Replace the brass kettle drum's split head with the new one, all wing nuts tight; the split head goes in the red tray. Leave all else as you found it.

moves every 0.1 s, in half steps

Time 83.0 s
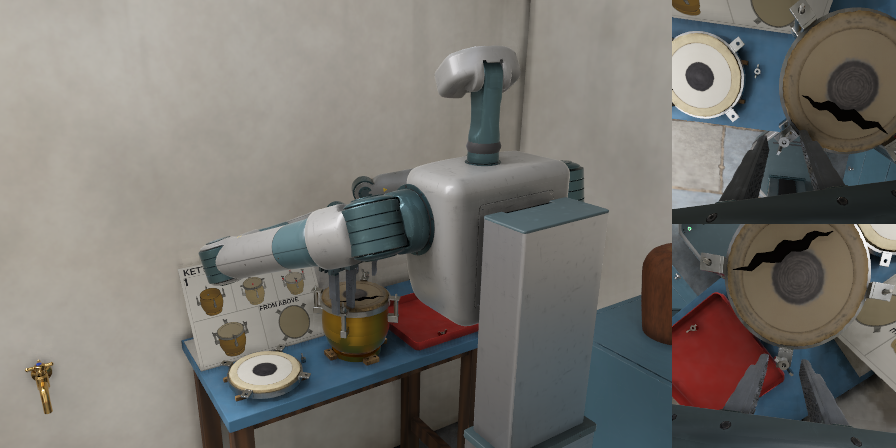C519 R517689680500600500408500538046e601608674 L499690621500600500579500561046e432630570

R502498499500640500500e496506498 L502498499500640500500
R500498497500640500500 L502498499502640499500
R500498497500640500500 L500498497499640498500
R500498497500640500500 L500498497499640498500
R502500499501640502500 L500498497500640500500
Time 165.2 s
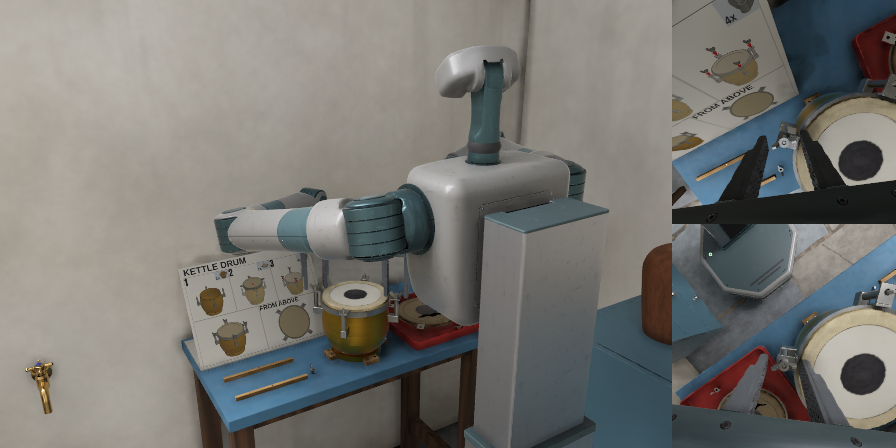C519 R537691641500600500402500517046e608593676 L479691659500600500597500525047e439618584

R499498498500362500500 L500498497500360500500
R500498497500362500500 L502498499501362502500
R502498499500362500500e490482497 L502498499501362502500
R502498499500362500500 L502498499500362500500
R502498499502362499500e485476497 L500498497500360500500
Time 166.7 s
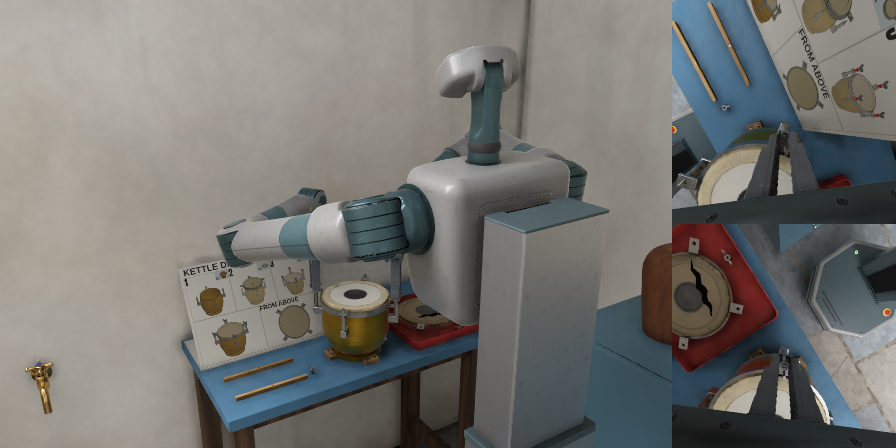C519 R537691641500600500472500404014e606587676 L479691659501600500485500599014e441625583

R502498499502624499500 L499498498500624500500
R502498499502632499500 L499498498501632502500
R500498500500636500500e503518500 L499498498501634502500
R502498499501636502500 L499498498501634502500
R502498499501636502500 L499498498500634500500
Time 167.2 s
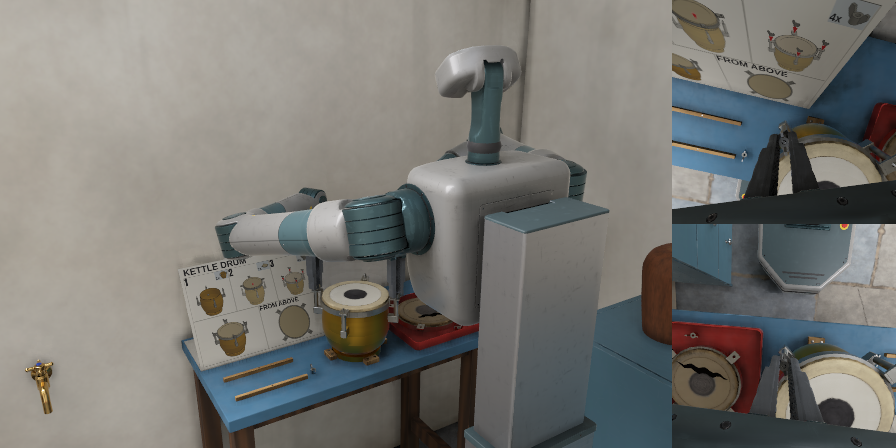C519 R537691641501600500405501468013e607591676 L479691659500600500572500569014e440620584

R502498499500636500500 L499498498500634500500
R502498499500636500500e508520501 L499498498500634500500
R502498499500636500500 L499498498500634500500
R502498499500634500500 L499498498500636500500
R500498497500634500500e504522499 L499498498500636500500
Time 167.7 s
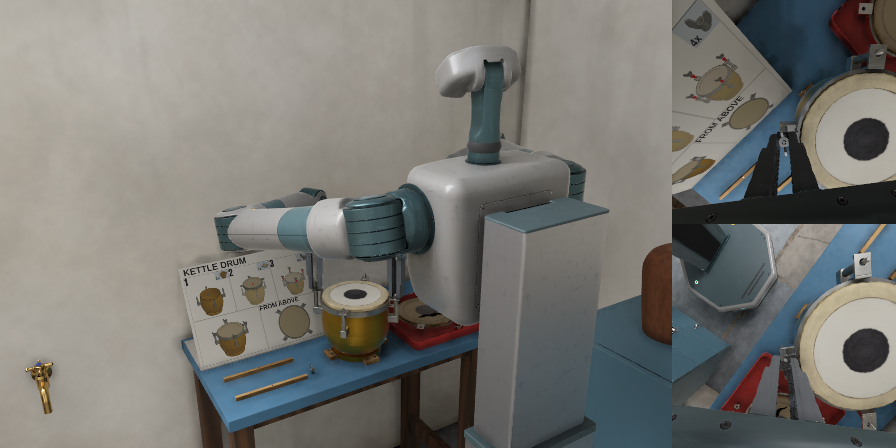C519 R537691641500600500423500564013e609595676 L479691659500600500597500477014e439616584

R500498497500636500500 L499498498500636500500
R500498497500634500500 L499498498501632502500
R500498497500622500500e507522499 L499498498501620502500
R500498497500608500500 L499498498500608500500
R502498499500592500500 L499498498500592500500
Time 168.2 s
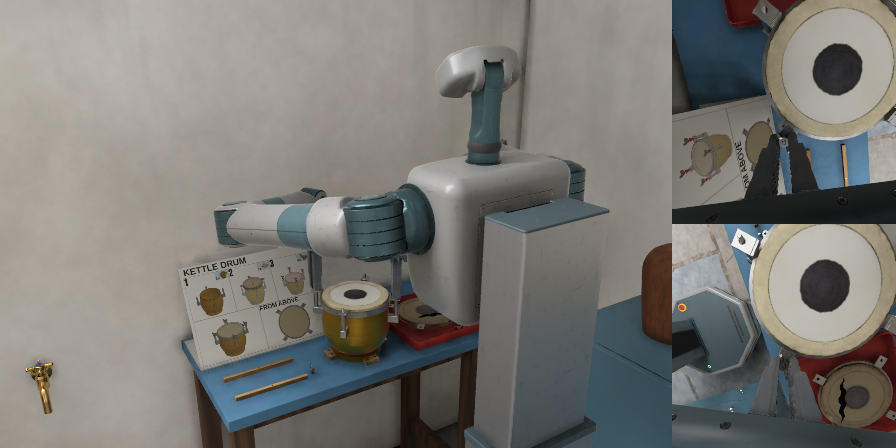C519 R537691641500600499505501600013e611600676 L479691659500600500540500408013e439613585

R502498499500580500500 L500498497500582500500
R503498500500568500500e502506499 L500498497501568502500
R501498502502556499500 L500498497501556502500
R501498502502538499500 L499498496500538500500
hold
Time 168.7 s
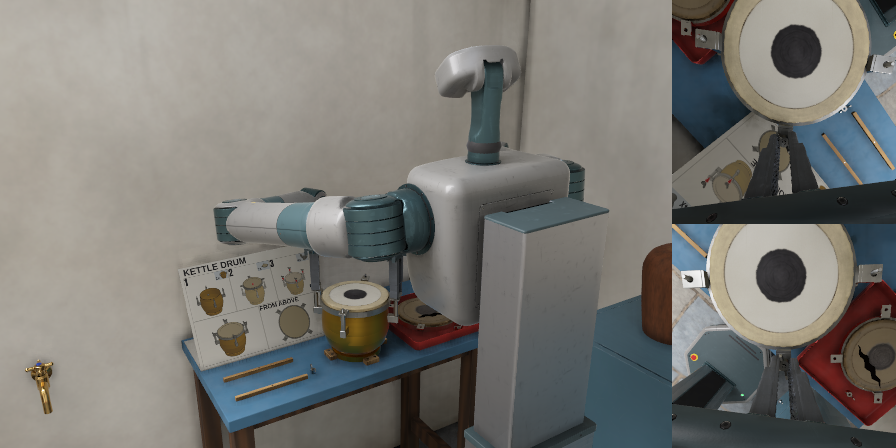C519 R537691641500600499548501588013e611601676 L479691659500600500495500400013e438612585

hold
hold
hold
R500498497500500500500 L500498497500500500500
hold
hold
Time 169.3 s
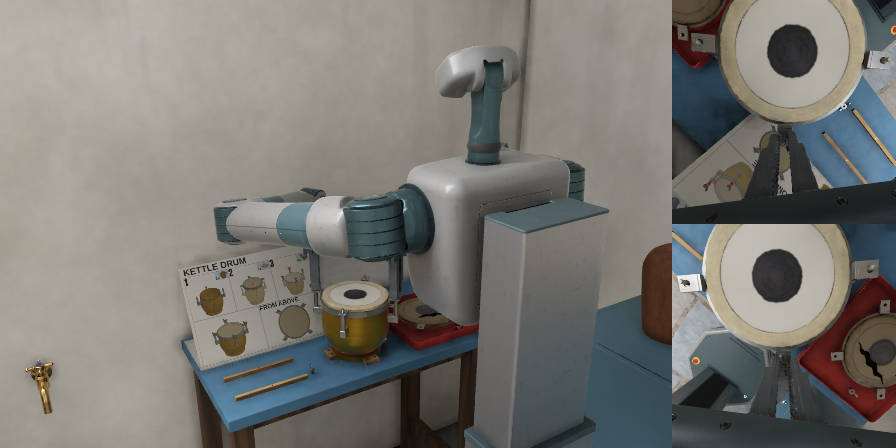C519 R537691641500600499550501586013e611602676 L479691659500600500493500400013e438612585

hold
R500498497500500500500 L500498497500500500500
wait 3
R500498497500502500533 L500498497500502500533
hold
hold
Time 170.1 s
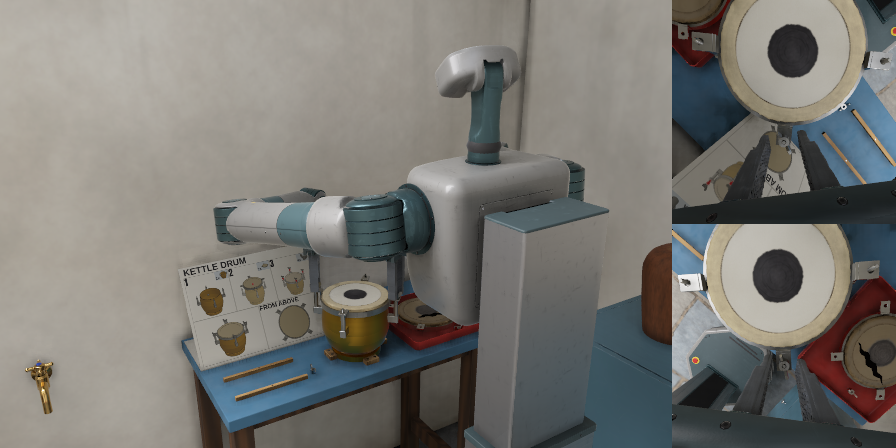C519 R537691641500600499550501587046e611601676 L479691659500600500494500400046e438612585

hold
R502496499 L502492499
R503482500500504500500 L502474499501506502500
R505466503500500500500 L501456494501496502500
R519454511500480500500 L500452477501460502500
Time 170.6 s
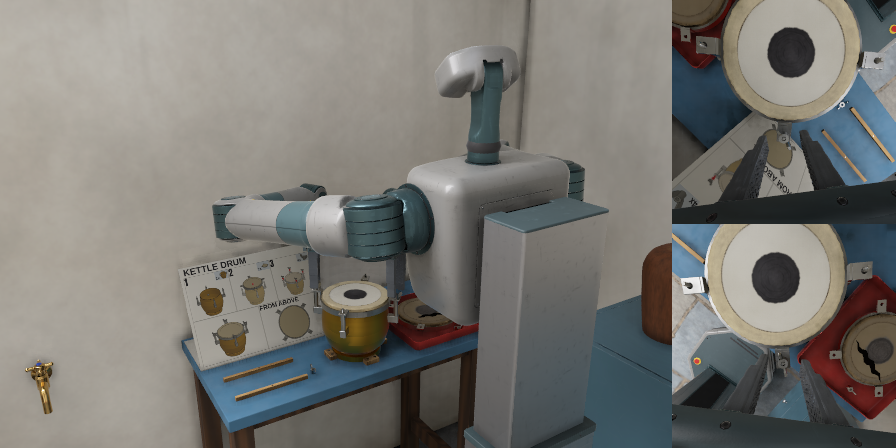C519 R537687641500600499550501586046e612600676 L479686659500600500494500400046e438610585

R538454519500454500500 L500460457500420500500
R562468533502430499500 L498476438500392500500
R579484542500416500500 L495488425499380498500
R591496551500410500500e604478497 L496498417499376498500
R595500553500406500500e609480493 L497500416500374500500
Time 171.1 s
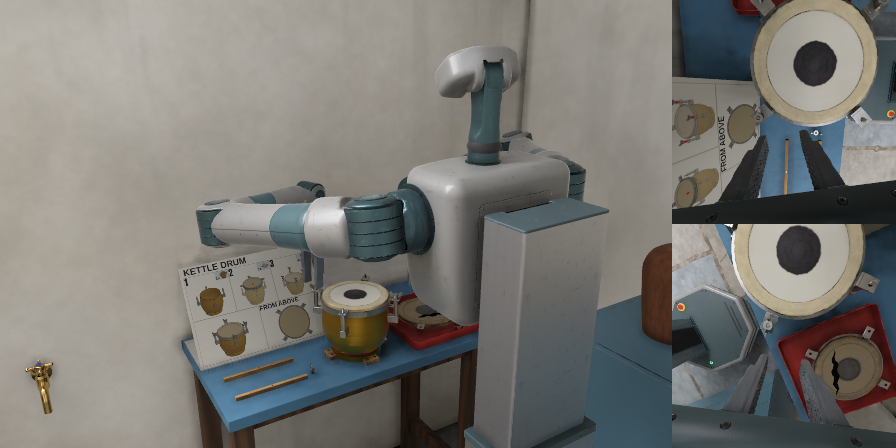C519 R552683650500600499498501600046e627594676 L478682645500600500568500427046e431610576

R598500553500406500500e609482486 L496502414498372501500e478510466
R598500553500404500500e609486481 L496502414497372500500e468518446
R598502553500404500500e606492476 L497506418499372498500
R596504554502402499500e599490474 L496514424502372499500
R591514551503400500500 L496528437500372500500
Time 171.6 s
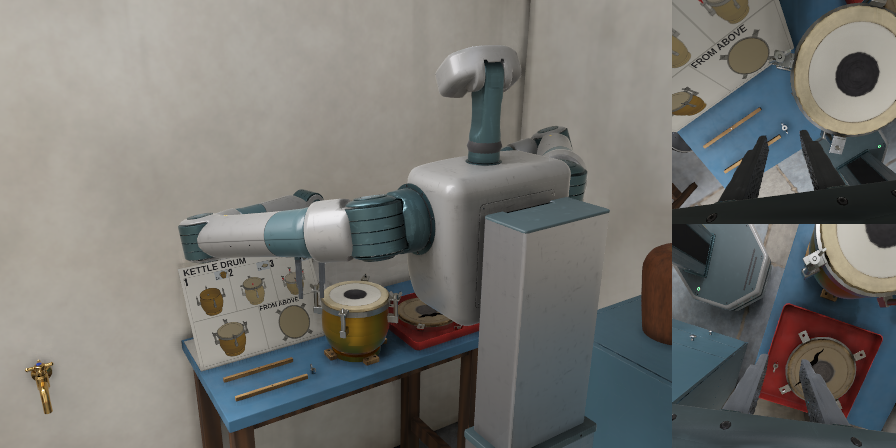C519 R573683662500600500433500574046e651591672 L477684628500600500599500513046e423614564

R585530547502396499500 L498540448500372500500
R574554539500394500500 L499558463499372498500
R559570533500394500500 L499570473500372500500
R544588524502396499500e515532493 L498578481498372501500
R532598515502400499500e497532500 L498580484500372500500e514566482
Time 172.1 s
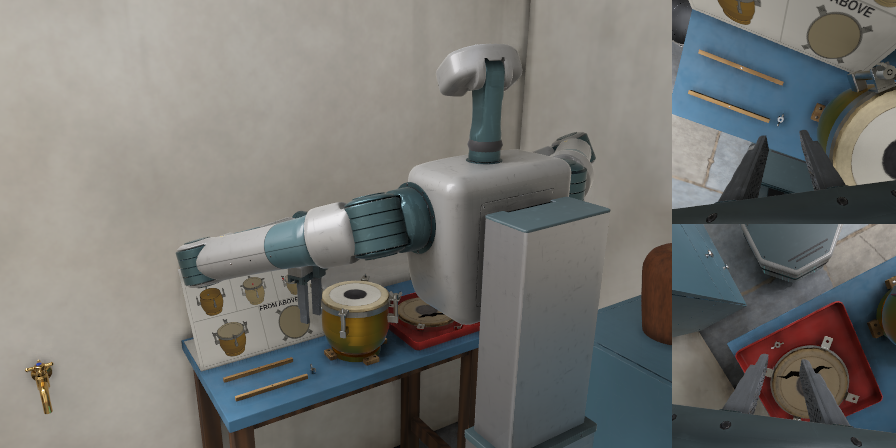C519 R586697670500600500400500505046e665595667 L477698622500600500546500589046e423626556

R524604511503408500500e484534505 L499582486500372500500
R519604511501418502500e479540506 L499584486500374500500
R515604506501438502500 L502596486500392500500
R510598503500460500500 L501606489501416502500
R504580499502480499500 L501598492501450502500
